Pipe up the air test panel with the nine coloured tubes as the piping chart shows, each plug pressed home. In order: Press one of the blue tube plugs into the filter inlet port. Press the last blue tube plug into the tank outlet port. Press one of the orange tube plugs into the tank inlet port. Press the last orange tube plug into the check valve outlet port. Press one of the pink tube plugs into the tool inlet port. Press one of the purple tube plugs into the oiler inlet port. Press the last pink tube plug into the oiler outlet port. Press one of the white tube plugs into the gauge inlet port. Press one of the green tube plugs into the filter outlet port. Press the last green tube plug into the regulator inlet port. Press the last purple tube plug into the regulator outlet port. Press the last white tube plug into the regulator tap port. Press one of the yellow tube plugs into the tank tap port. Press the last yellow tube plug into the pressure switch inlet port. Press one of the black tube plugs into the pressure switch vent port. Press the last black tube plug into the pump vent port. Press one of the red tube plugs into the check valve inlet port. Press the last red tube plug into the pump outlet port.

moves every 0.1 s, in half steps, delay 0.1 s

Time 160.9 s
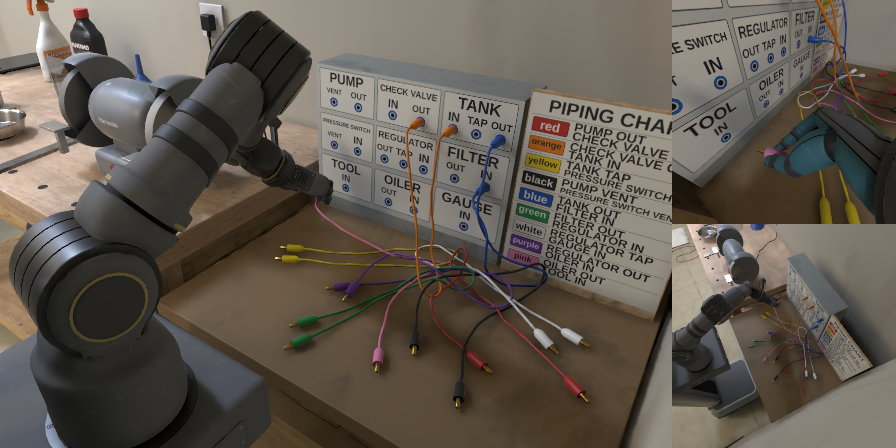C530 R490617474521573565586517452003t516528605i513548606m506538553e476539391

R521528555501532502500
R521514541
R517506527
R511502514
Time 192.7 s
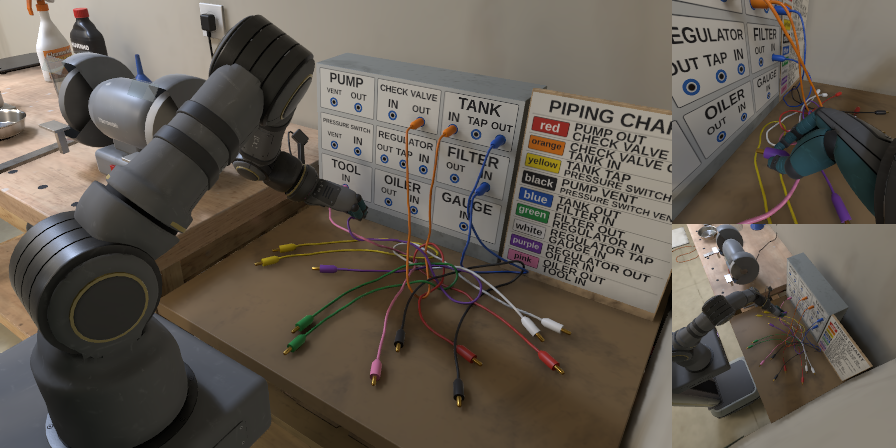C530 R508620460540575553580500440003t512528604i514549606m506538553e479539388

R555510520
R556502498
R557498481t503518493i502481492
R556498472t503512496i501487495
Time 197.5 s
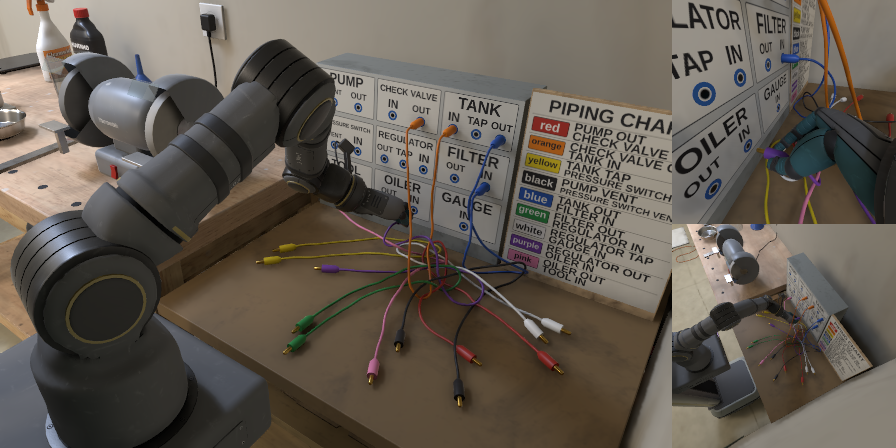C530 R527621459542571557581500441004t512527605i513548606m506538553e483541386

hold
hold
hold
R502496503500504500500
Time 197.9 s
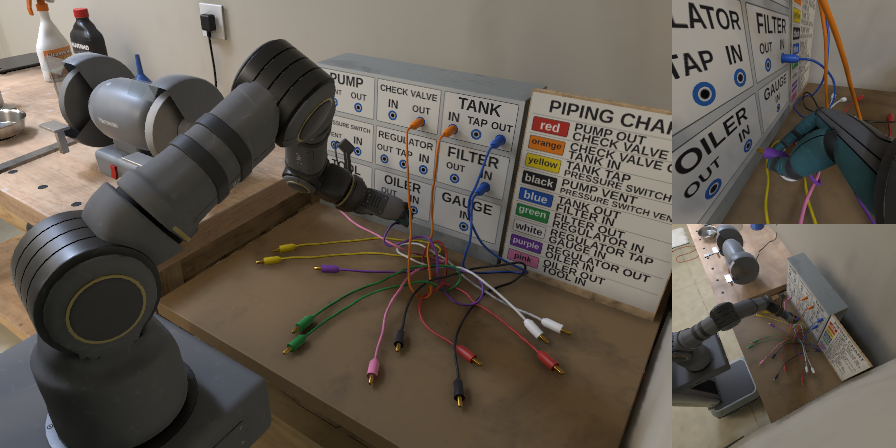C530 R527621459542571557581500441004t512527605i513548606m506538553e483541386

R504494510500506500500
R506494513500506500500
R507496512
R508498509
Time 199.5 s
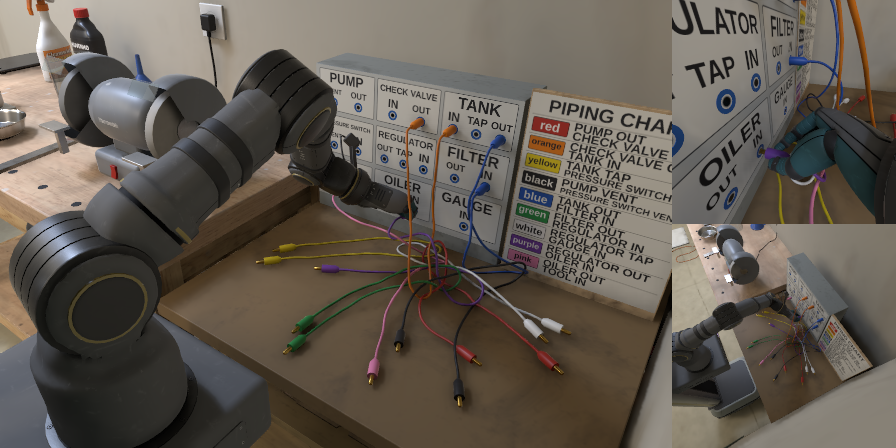C530 R529620463544571556579500438003t511528604i515549606m506538553e483544388

Rt503521492i502479490
hold
R503500505500502500500
R505500508500504500500t504521492
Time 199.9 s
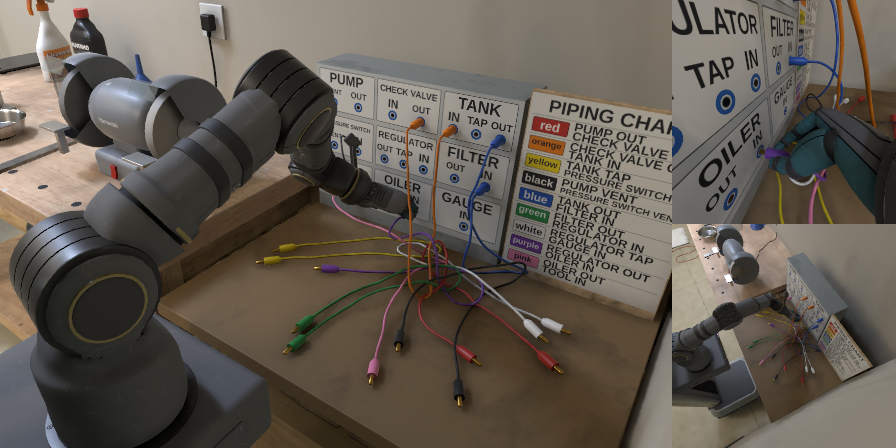C530 R529620463544571556578500438003t511528604i514548606m506538553e483544388

R507500512500508500500
R510500515500510500500
R511500517500514500500
R509500518500514500500
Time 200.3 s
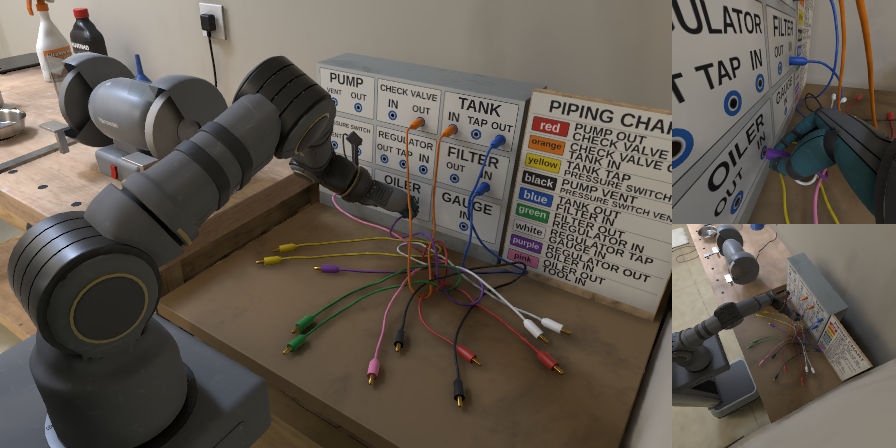C530 R530621464547571553575500434002t509529604i514548606m506538553e482547391

R509500518
R510500515500506500500t508521492
hold
hold
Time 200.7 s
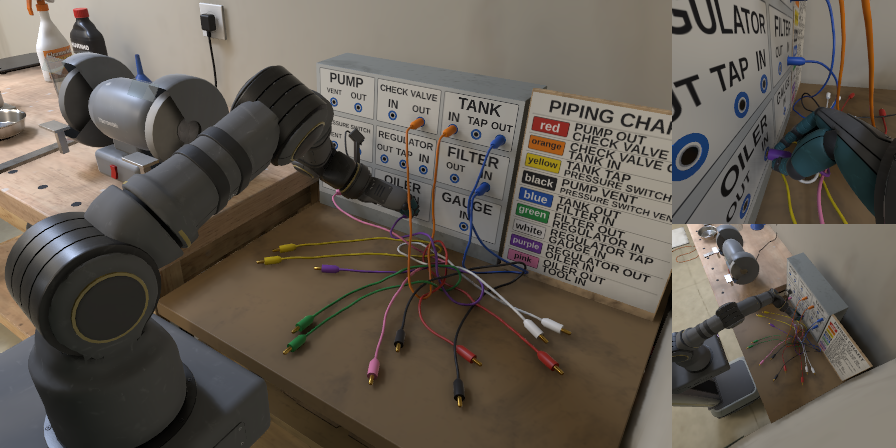C530 R531620465550571550571500430002t507530604i514549606m506538553e481550392

Rt510520493
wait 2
R507498512502500499500
R506498513
R509496514t512519493
R512496511502500499500t507519493i504477490
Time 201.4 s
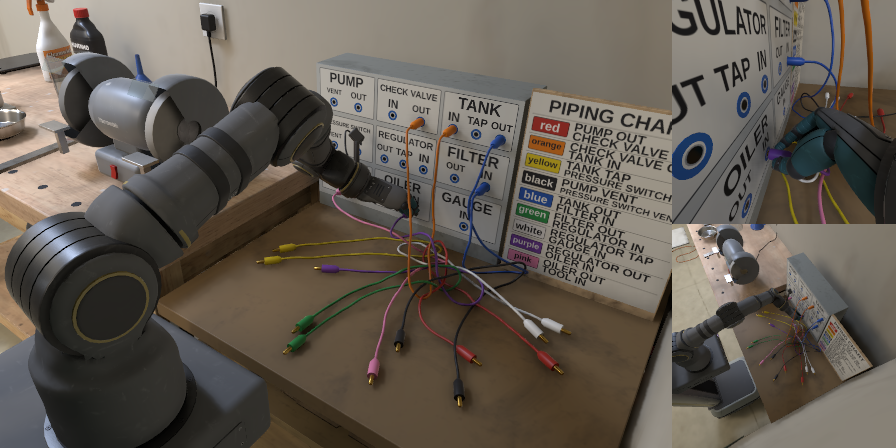C530 R530620466550571549571500429001t507530604i513550606m506538553e481550393

R514500510
R514502510
R511506510
R508506509
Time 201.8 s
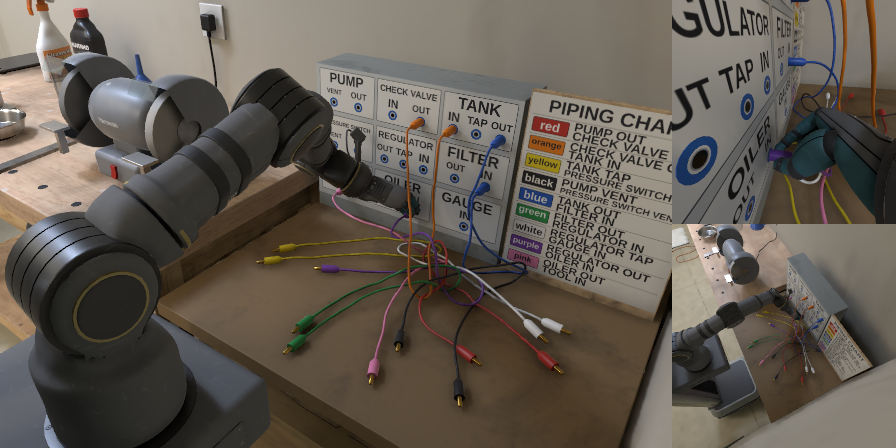C530 R531620466550571549570500429001t505530603i513549606m506538553e481550393

R504504510
R504502510
hold
R507500507
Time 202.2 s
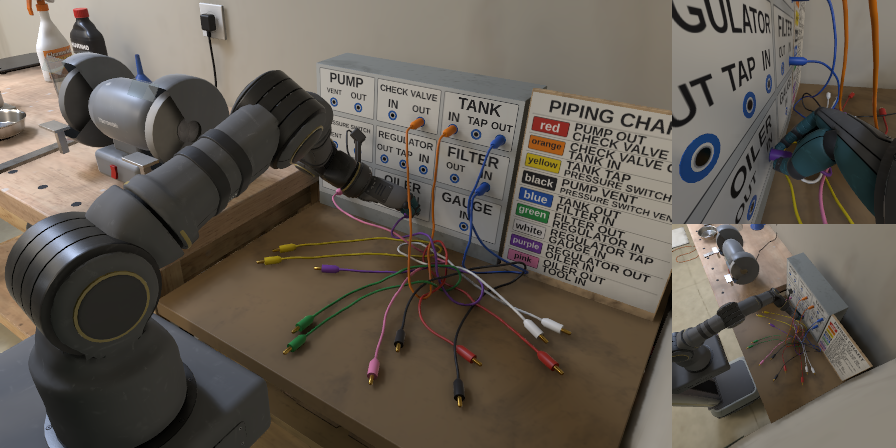C530 R531620466550571549570500429001t505530603i513550606m506538553e481551393

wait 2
Rt507514495i503483493
Rt503505499i501494498
Rt500499500i500501500
Rt500499500i500501500
Rt501498500i500501500
Rt501498500i500502500
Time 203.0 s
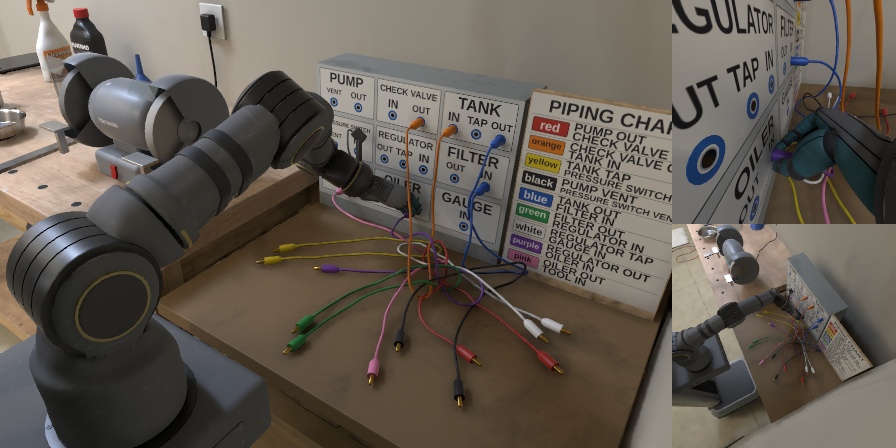C530 R532620467550571550570500429004t505528603i513552606m506538553e481551393

Rt502494500i500506499m500500501
Rt504491501i500511499m500501503
Rt505492501i500511499m500500504
Rt506494501i500509500m500499507
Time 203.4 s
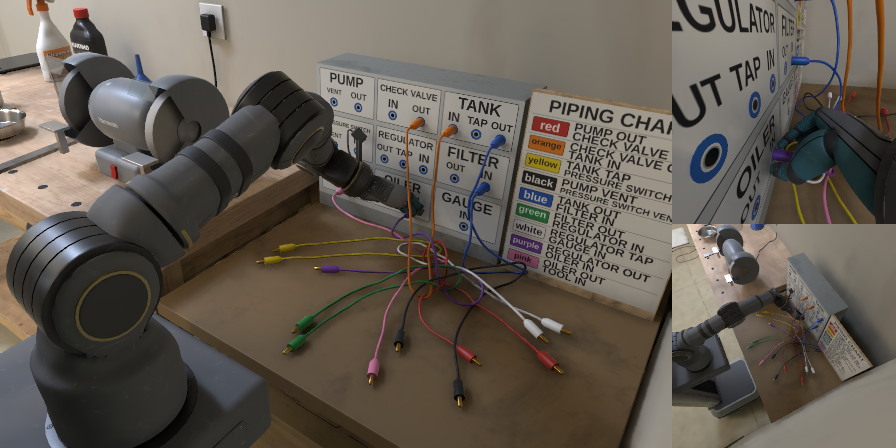C530 R532621467550571550570500429014t506523603i513560605m506538555e481551393

R501498502t508494501i500501500
R497492499t509494501i500497500m500499505
R494480494t510493501
R489464486500498500500t510494501
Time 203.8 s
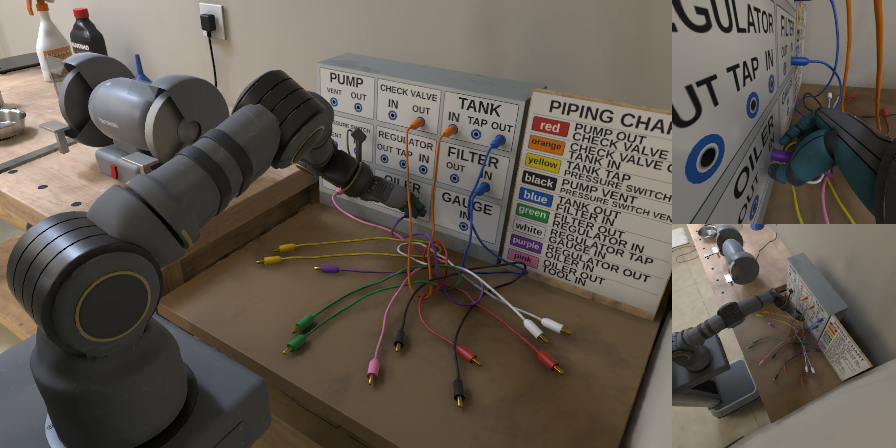C530 R531620467550571550571500429016t510520604i513561605m506537562e481550393

R482448476501494502500t509495501e507448467
R474434462499482503500t506497501
R467426448496468505500t499501500
R467424436492450505500t496503500
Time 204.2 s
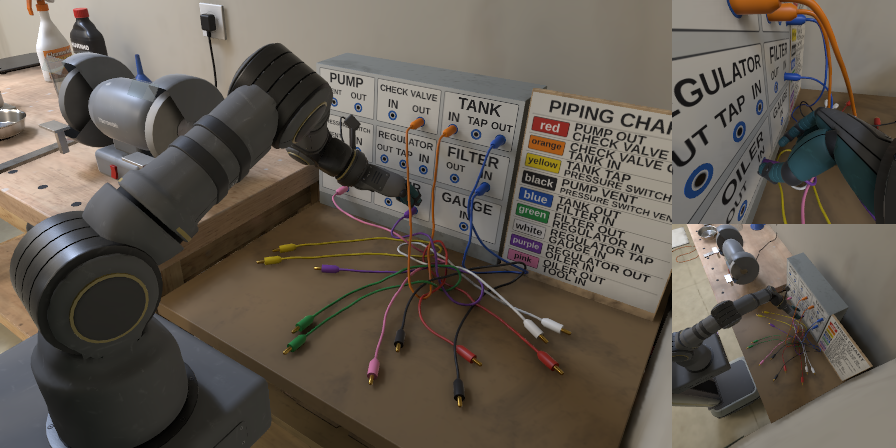C530 R527610462545571554577500436021t518515605i513560605m506537562e482538385

R470430429489434505500t495503500
R474440429487424506500
R478450431486420504500t498501500
R481458436485418502500
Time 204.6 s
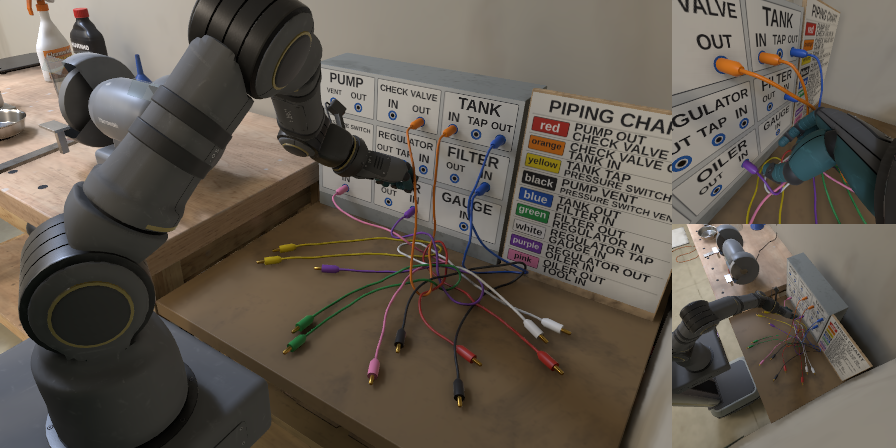C530 R522599451519576562596499471018t513518605i513560605m506537562e476519365

R486464440487418501500i500500501
R488468444486416500500
R491472444487416499500
R495480447486416497500
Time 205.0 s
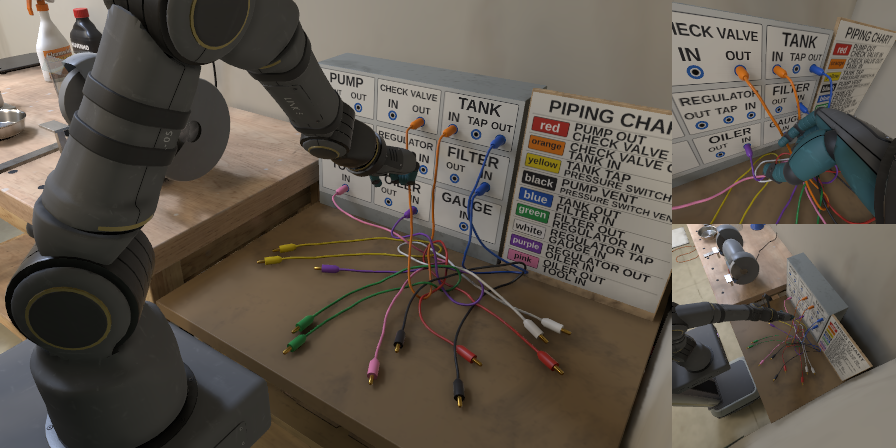C530 R518593441491581558598498519018t513519605i513560606m506537562e467511352

R500486451488416496500
R504494457490416495500e550524440
R508502464492416495500
R511510469494416494500
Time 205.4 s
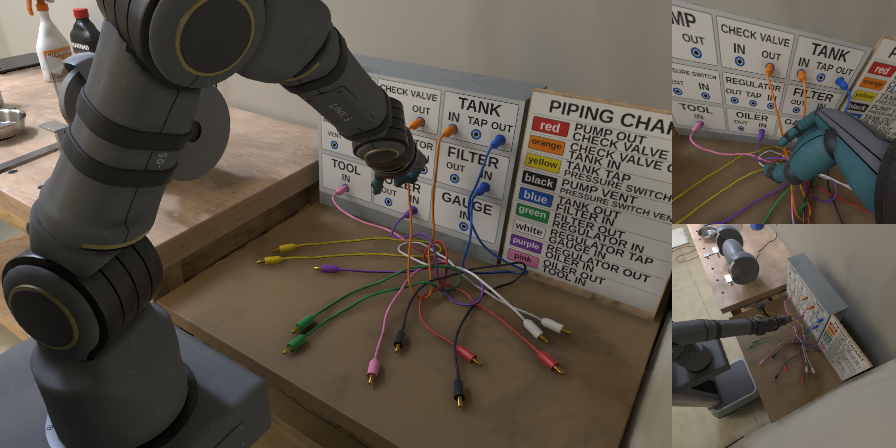C530 R517592433468585542578498563017t513519605i513560606m506537562e474514341

R513516473496416493500
R513520473496416493500
R512522474498416494500
R509524473498418494500
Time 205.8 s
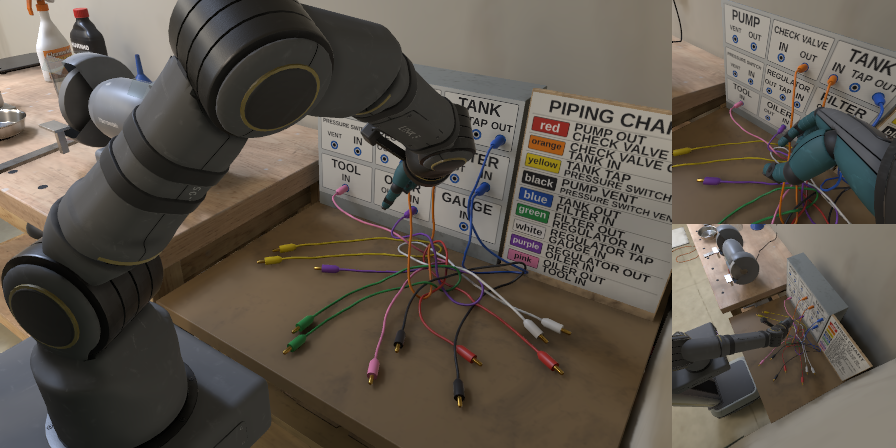C530 R519595428456587521538497592017t513519605i513560606m506537562e486523340

R506526472500418496500
R503526472501418497500
R501528471502418499500
R497528469500418500500
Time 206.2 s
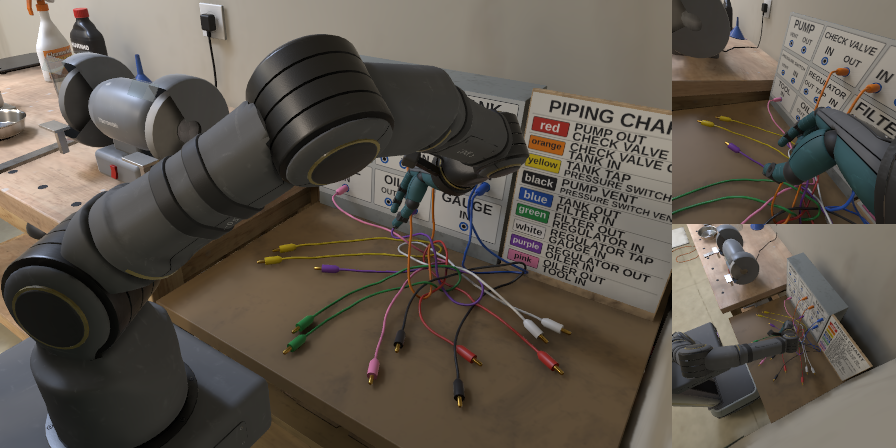C530 R520600423453589499491496600017t513519605i513560606m506537562e496534344

R495530465500418500500
R491530463500418500500
R487532461501418502500
R484532456503418498500
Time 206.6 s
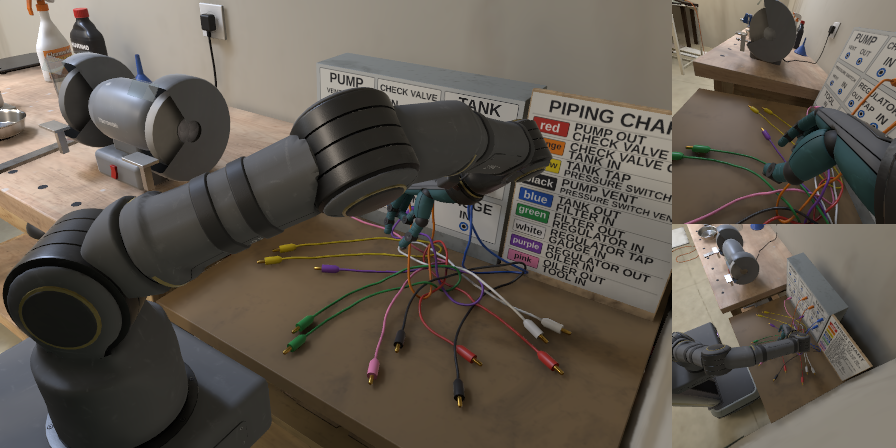C530 R519605416459589478446496584017t513519605i513560606m506537562e501545352

R479534452507418496500
R477538448508420495500
R475542445507422496500
R476548444497424502500
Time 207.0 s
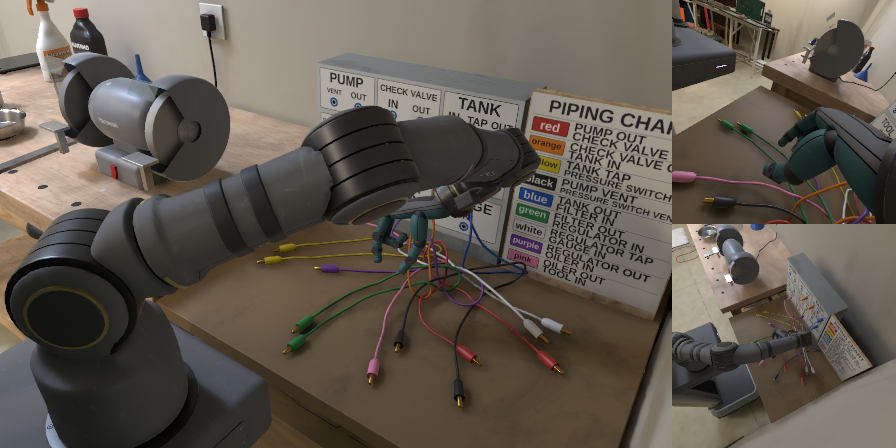C530 R516612407475591466413495550017t513519605i513560606m506537562e502549356

R477552448484428508500
R479550456469436510500
R482546464460446508500
R488534474464460506500
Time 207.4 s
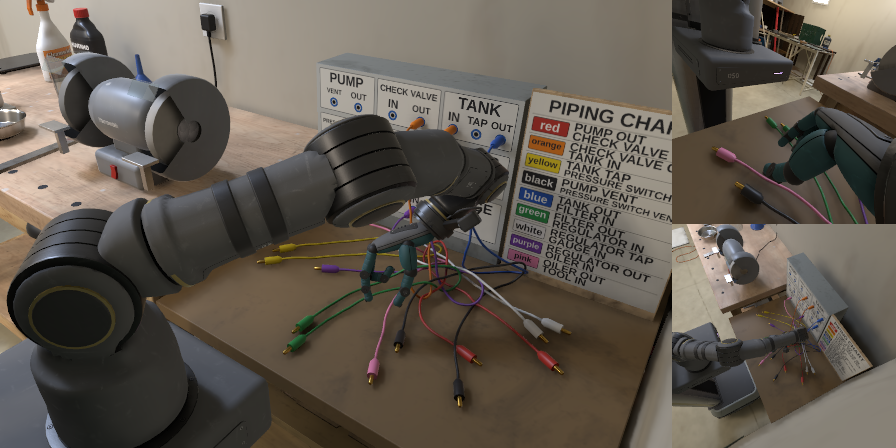C530 R513620398487584447401494514017t513519605i513560606m506537562e502554364

R491524482473472503500
R496512490484484501500
hold
hold
